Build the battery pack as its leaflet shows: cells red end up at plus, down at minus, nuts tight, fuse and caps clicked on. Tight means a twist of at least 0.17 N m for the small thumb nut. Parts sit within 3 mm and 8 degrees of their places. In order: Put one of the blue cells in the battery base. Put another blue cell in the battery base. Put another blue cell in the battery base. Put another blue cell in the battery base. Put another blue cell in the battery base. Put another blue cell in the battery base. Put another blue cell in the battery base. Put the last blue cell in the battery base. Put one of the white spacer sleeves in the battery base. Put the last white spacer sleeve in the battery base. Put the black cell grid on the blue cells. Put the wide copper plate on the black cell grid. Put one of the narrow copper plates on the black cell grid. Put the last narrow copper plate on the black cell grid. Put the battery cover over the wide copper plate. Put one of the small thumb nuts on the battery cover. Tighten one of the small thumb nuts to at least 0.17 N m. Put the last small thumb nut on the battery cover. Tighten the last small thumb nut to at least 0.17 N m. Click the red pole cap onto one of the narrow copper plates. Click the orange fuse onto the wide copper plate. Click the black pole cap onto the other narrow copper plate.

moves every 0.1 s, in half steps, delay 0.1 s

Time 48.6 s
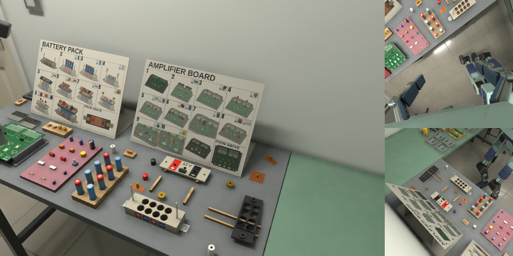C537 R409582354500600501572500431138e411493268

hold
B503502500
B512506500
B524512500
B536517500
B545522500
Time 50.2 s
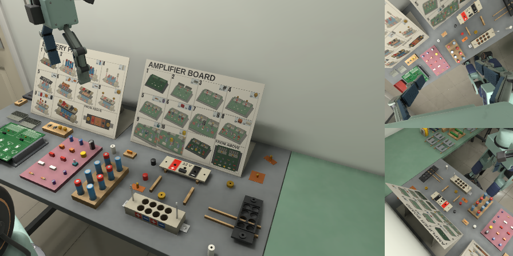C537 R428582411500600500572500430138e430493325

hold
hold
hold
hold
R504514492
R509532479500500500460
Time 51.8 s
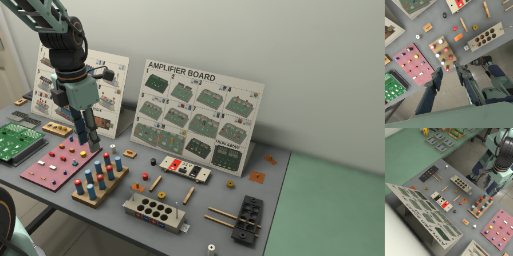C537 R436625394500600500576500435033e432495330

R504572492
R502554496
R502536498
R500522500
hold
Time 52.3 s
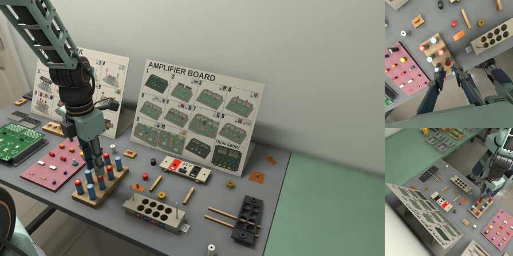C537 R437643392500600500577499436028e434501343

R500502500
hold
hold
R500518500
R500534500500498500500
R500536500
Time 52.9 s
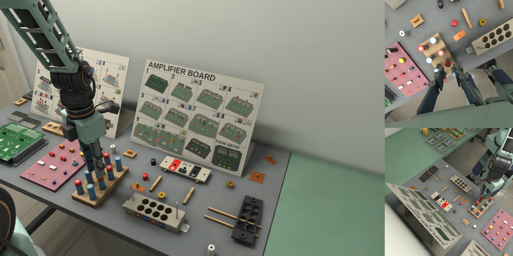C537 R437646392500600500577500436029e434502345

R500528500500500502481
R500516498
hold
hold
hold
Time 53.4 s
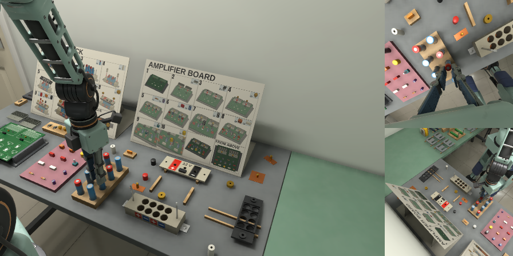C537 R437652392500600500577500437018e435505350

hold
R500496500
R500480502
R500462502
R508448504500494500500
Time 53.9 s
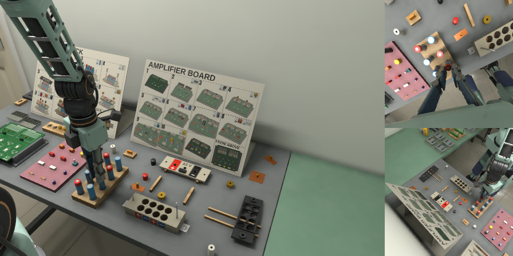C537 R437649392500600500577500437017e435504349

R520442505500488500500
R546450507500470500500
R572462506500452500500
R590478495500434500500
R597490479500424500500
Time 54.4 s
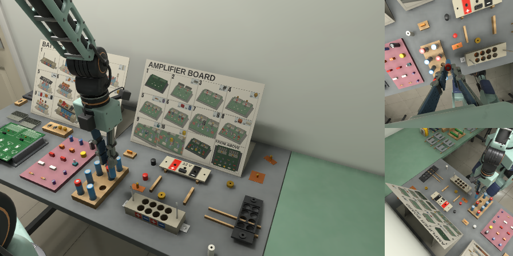C537 R449636393500600500592500461017e439499339

R592500459500420500500
R579508445500424500500
R559518443500438498500
R541528446500454498500
R522530465500472500500
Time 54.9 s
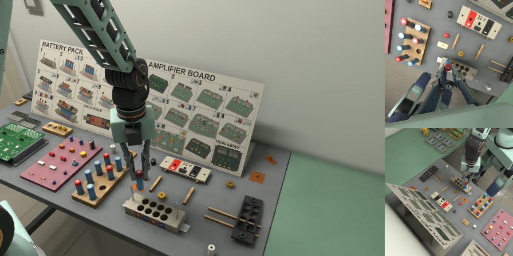C537 R470639381500600500597500526017e452498332

R509528483500484500500
R504518496
hold
hold
hold
R500500500
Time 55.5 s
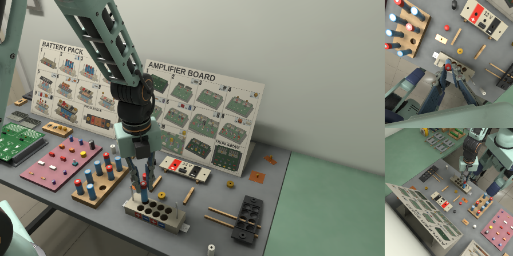C537 R473643377500600500594500535017e456500333

R500502498500500498500
R500504496
R500508498500500498500
R502512498
R500512500
R500510500
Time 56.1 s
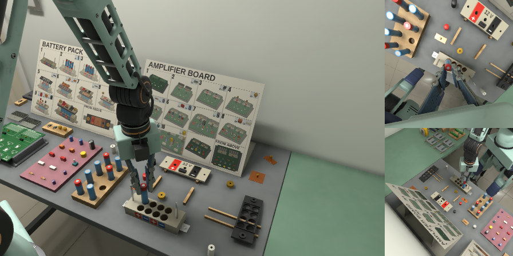C537 R473645377501600500593499536017e456501334

R500510498
R500512500
R500512500
R500510500
R500510500
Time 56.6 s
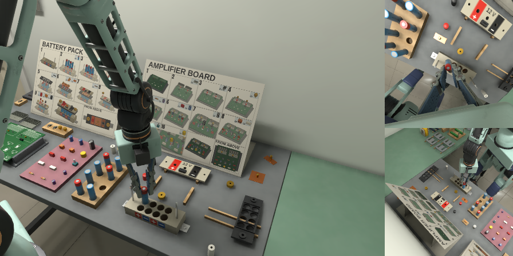C537 R473648377501600500594499535017e457502337

R500512500
R500512500
R500510500
hold
hold
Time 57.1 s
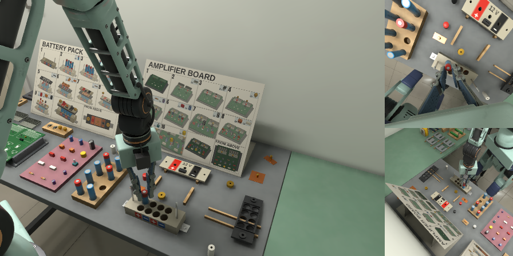C537 R473651377501600500593499535017e458504339

R500500500500500500510
R500500500500500500505
hold
hold
hold
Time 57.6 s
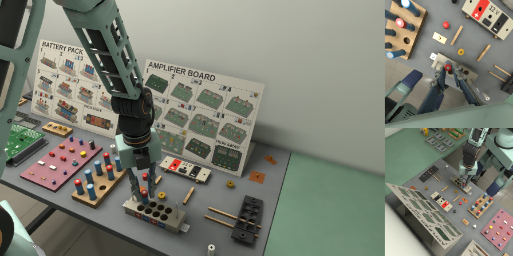C537 R473651377501600500593499535022e458504339

R500488500
R498468500500500500506
R484454501
R464454504
R436464510
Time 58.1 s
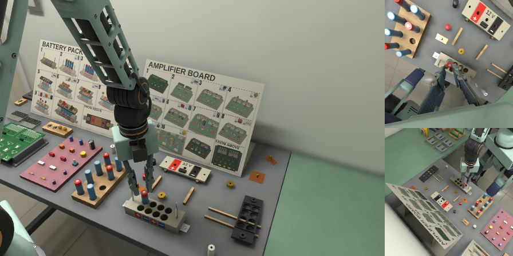C537 R470644377501600500594499535022e455500335

R413476513
R397488514498500502500
R393498514
R401508514
R417516513
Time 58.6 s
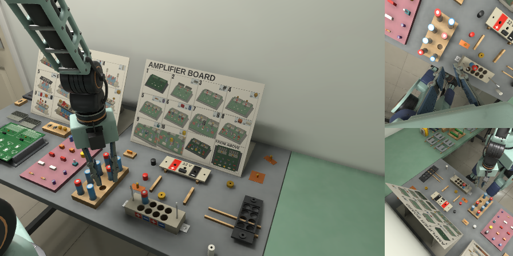C537 R445640381501600500594499535028e443497332

R444522507
R470526504
R488520501
hold
R500500500500500502500
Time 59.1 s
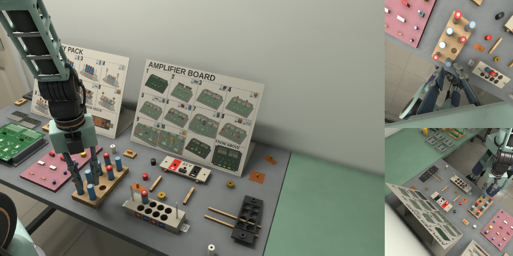C537 R434645382501600500594499535028e439499339

hold
hold
R500504500
R500516500
R500528500
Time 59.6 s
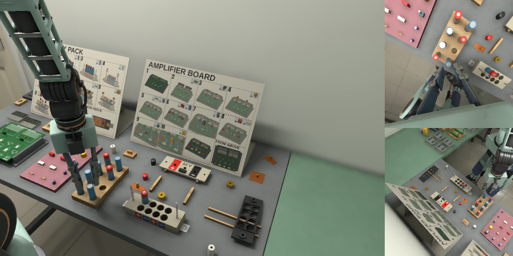C537 R435646382500600500594500535028e439499339

R500532500
R500524500
R500514500
hold
hold
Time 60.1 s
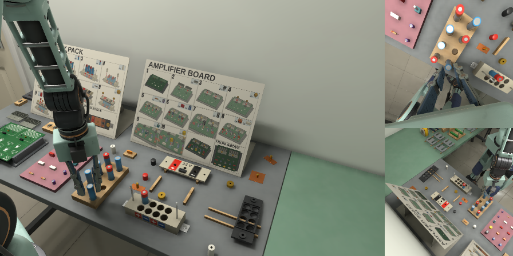C537 R435652382500600499594500535028e439503345

R500500500500500500481
hold
hold
hold
hold
hold
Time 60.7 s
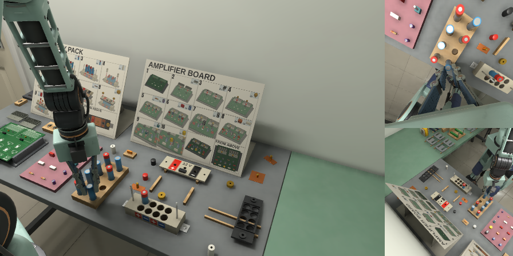C537 R435652382500600500594500535017e439503346

R500496500
R500478500
R502460500
R508448506
R521442513
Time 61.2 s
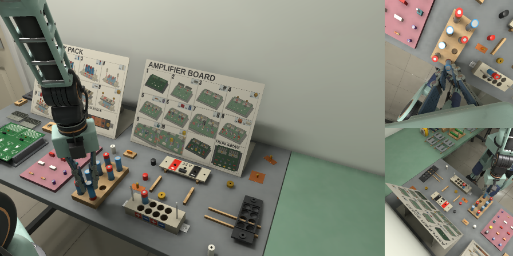C537 R435648382500600500593500535017e439500341

R547446521500500500500
R575458524
R597470517e525498485
R606480504e525500489
R608488492
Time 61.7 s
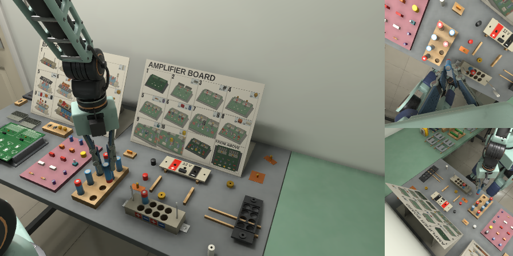C537 R450635387500600500594500535017e444497332

R609492482
R609496476
R606500470
R604502466
R602500462
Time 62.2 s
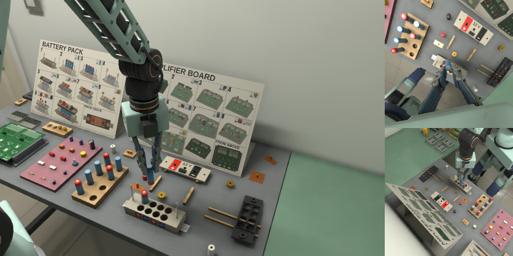C537 R480633382500600500594501535017e454498329

R602498460
R600500458
R590500461
R576500466
R555500473
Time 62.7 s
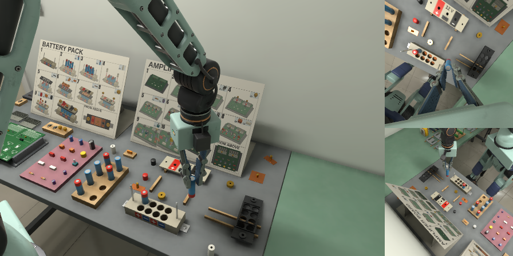C537 R507633371500600500594501535017e465501326

R537500480
R507500486
R478500493
R442500505
R415500519
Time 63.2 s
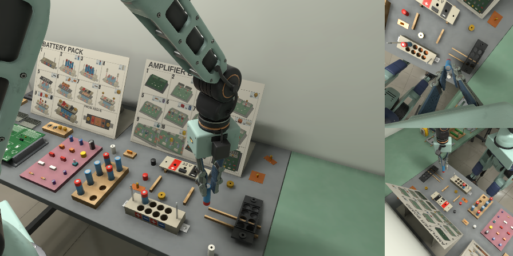C537 R513633366500600500594500535017e467501324

R399500526
R393502528
R405504525
R419506523
R441510517
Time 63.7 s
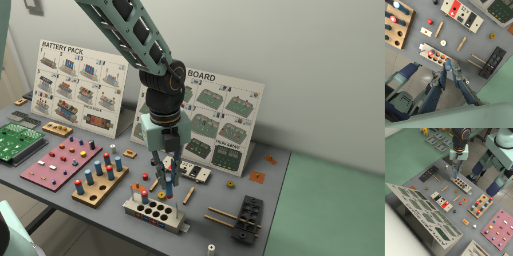C537 R487634372501600500594499535017e455497325

R463514510
R482530505
R494542502
R500538500
R500526498
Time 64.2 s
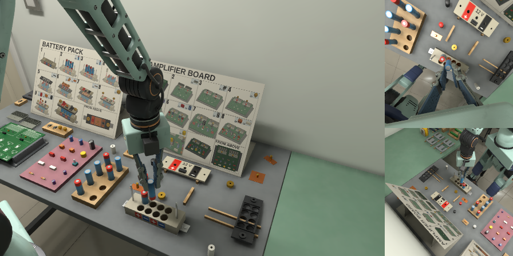C537 R478640375500600500594500535017e455499330

R500512498
hold
hold
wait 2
R500502500500500502500
R500506500
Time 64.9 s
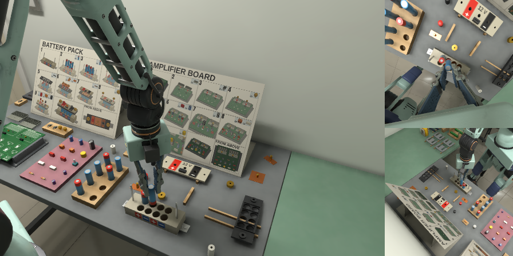C537 R478644375500600500594500535017e457500332

R500510500
R500510500
R500510498
R500512498
R500512500
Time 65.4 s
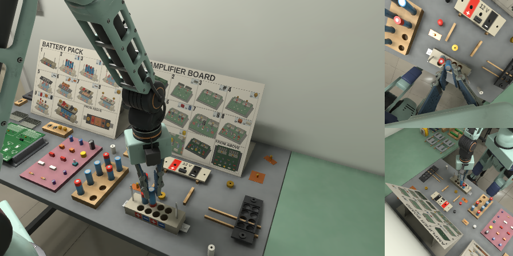C537 R478646374499600500594501535017e459501334

R500510502
R500510500
R500512500
R500512500
R502510500
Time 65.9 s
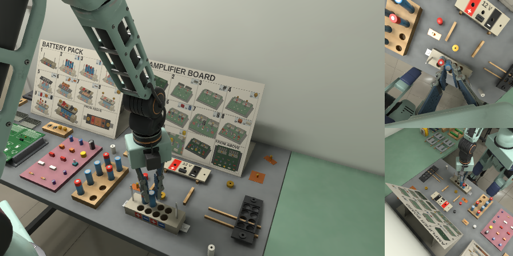C537 R478650375499600500593501535017e460503336

R500510500
R500508500
hold
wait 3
R500500500500500500510
R500500500500500500505
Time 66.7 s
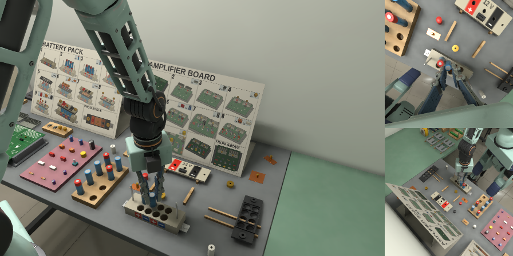C537 R478651375499600500594501535017e461504338

hold
hold
R500494500
R500478500
R494466502500500500506
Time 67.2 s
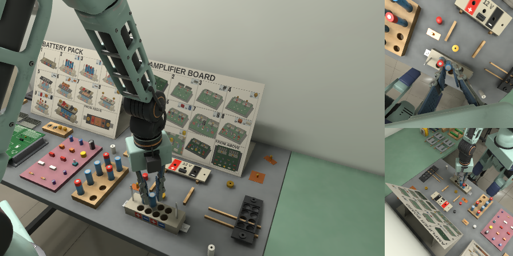C537 R478651375499600500594501535022e461504337

R483462513
R465468526
R446478543
R429488556
R419496563500500500500
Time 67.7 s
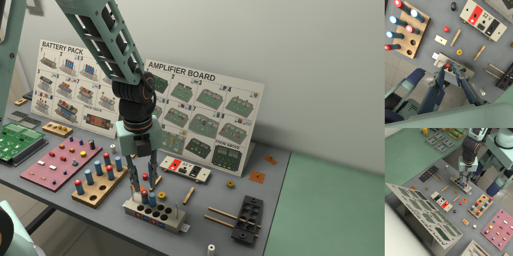C537 R471643380500600500594500535028e454500334

R421502563
R423504558
R429504554500500500500
R440506545
R456510533
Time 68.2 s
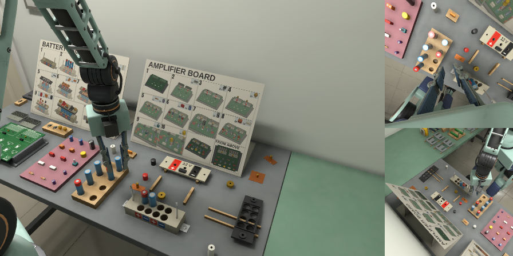C537 R450643396500600499594500535028e445503344

R475514519
R489514511502500500500
hold
hold
hold
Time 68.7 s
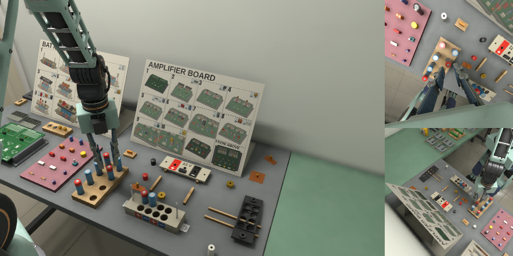C537 R443645401501600500594499535028e443505349

R500514500
R498528500
R498532500
R500526500
hold
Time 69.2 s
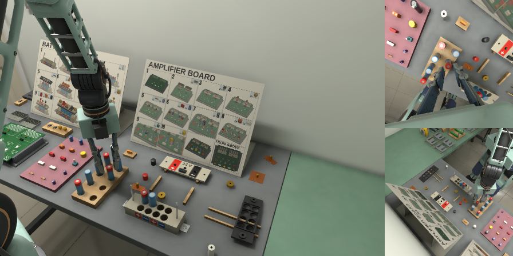C537 R443650401500600500594500535028e443508352

R500504500
hold
R500500500500500500481
hold
hold
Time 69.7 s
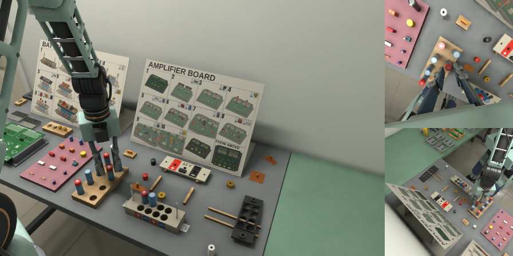C537 R443652401500600500594500535024e443509353

hold
hold
hold
R500488500
R500468500
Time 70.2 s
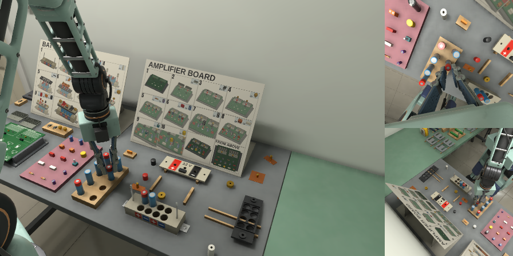C537 R443652401500600500594500535017e443509353

R504446498
R512430491
R527430480
R548444465
R567466450
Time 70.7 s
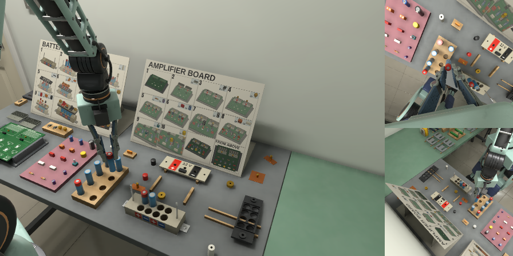C537 R447636398501600501594499535017e443501342

R583484439
R588496435
R590500435
R587500437
R581500443
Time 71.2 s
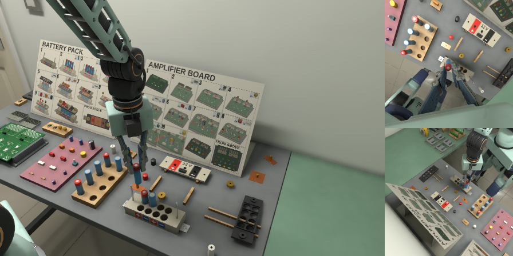C537 R470633382500600501594500535017e449497329

R567506450
R546514465
R525528481
R510542493
R504544500500500500500
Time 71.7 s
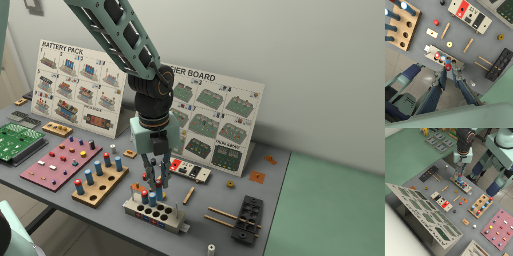C537 R484637372500600500594500535017e455497326

R500532500
R500518500
hold
hold
hold
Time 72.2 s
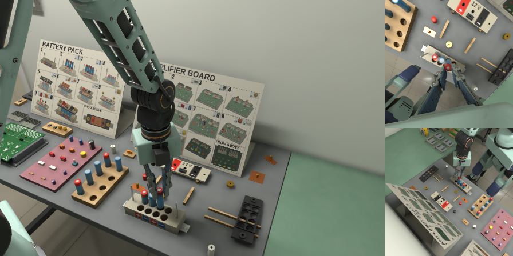C537 R484643372500600500594500535017e459500331

hold
R500502498
R500504498
R500508500
R500510500
R500510500e501504512
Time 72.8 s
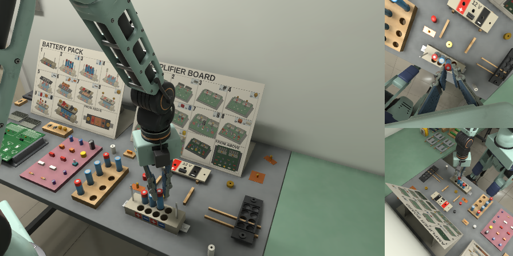C537 R484645372500600500594500535017e459501332

R500512500e501506512
R500512500e505506510
R500510500e506506508
R500510500e506506508
R500512500e506506508
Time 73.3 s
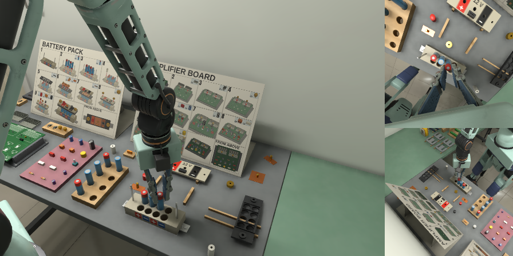C537 R484648372500600500594500535017e460502334

R500512500e504506508
R500510500
R500510500
R500510500
hold
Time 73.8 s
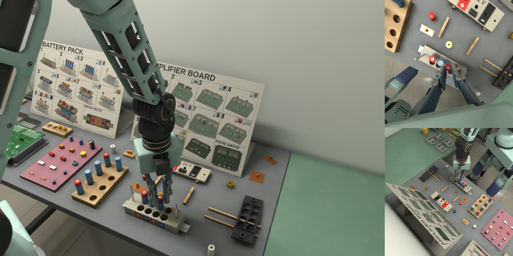C537 R484651372500600500594500535017e462504336

hold
hold
R500500498500500500510
R500500500500500502505
R500500500
R500500500500500500500
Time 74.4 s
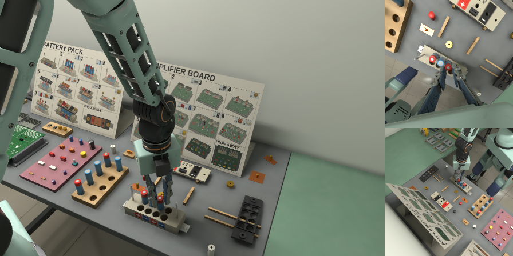C537 R484651372500600500594500535023e463504337

R498496500
R500484500
R498472502500500500506
R487466513
R474470530
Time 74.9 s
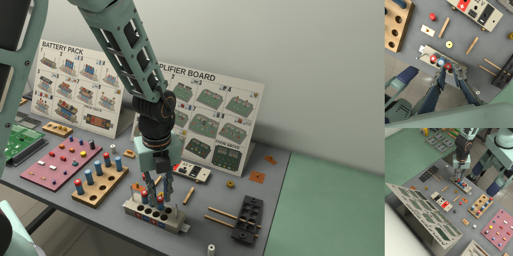C537 R484648372500600500594500535023e461502335

R457476551
R443484563
R436490570
R432496574
R432500574500500500500
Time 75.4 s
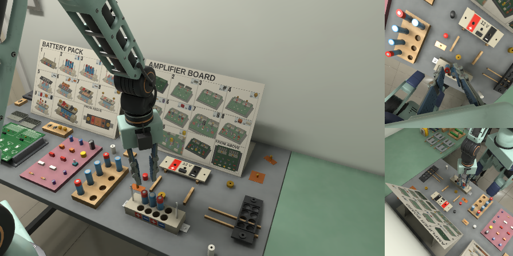C537 R471642386500600500594500535028e453501338

R434502572
R438504568
R442504565
R453506551
R464508538502500500500
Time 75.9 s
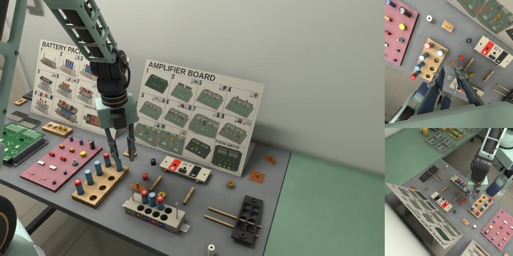C537 R454643405500600500594500535028e446506349

R477512523
R489514513
hold
R500502500
hold
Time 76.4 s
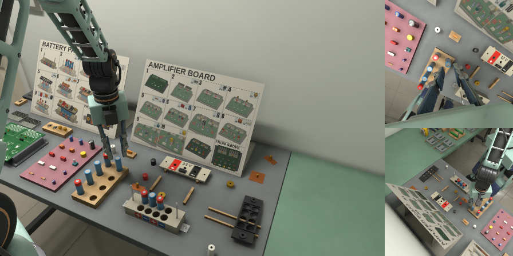C537 R448645411500600500594500535028e444509354

hold
R500514502
R498528502
R498532500
R500526500
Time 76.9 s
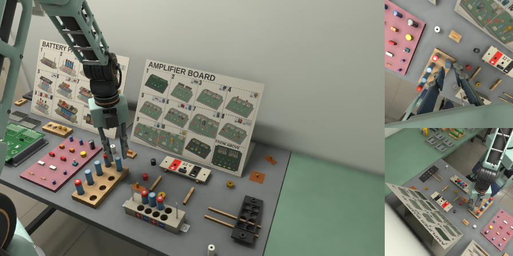C537 R448648411500600500594500535028e444511356

R500514498
hold
hold
R500500500500500500481
hold
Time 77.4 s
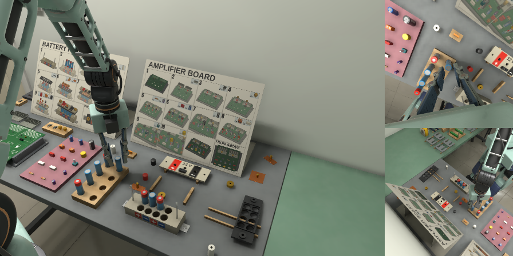C537 R447652411500600500594500535028e444512357

hold
hold
hold
hold
R500496500
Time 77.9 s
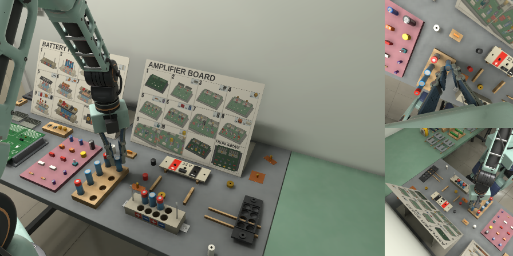C537 R447652411500600500594500535017e444512358

R500480500
R502460500
R508440496
R515430487
R530432468
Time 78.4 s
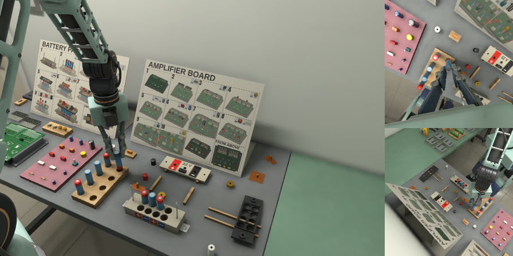C537 R448644410500600501594499535017e444508352

R549444449
R565462436
R572478428
R576490424
R576496424
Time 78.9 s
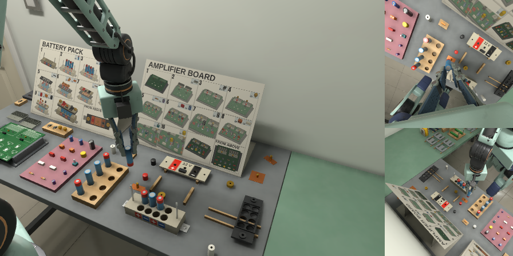C537 R462631397500600501594500535017e447499336

R574500426
R574504426
R568508430
R561514439
R544520457
